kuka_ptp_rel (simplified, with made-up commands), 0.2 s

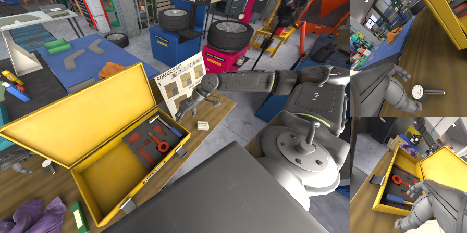R joints 86 84 -104 121 112 -50 -58, 374 -262 944, 1 0 -100, 16 99 1, 62, tips 13 2 104, 20 76 105, 5 77 105, -8 34 55, -18 33 50. L joints 42 60 -46 69 95 -54 -45, 559 414 871, -1 -1 -100, -80 60 1, 58, tips 13 -4 105, 20 -75 105, 5 -75 105, -8 -34 56, -18 -33 50. Torso joints 753. Base. Head -31 54. Camera 117 -38 1413, 50 -31 -81, -52 -85 0

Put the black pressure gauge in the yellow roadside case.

R: PTP_REL {A1 -0.02, A2 1.79, A3 0.68, A4 0.37, A5 -2.00, A6 0.79, A7 4.89}
L: PTP_REL {A1 0.40, A2 -1.19, A3 0.26, A4 -2.00, A5 0.24, A6 -0.46, A7 -1.96}
L: GRIP(58.2)
